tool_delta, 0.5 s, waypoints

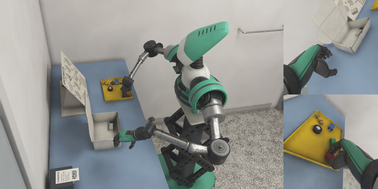R -82 1283 1620, -1 100 0, -11 0 99, 18, tips 15 32 123, 23 65 124, 5 64 124, -10 40 61, -21 39 55. L -53 1149 1027, -16 99 7, 92 17 -36, 52, tips 15 -13 124, 21 -80 125, 4 -80 125, -13 -81 121, -28 -83 109. Base. Camera 2150, 2 62 79, 100 -3 0

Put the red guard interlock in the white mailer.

R500501450500500500485t504534483i498482493m500481491r500500497l500500498 L500500500500500500501t500500500i500500500m500500500r500500500l500500500
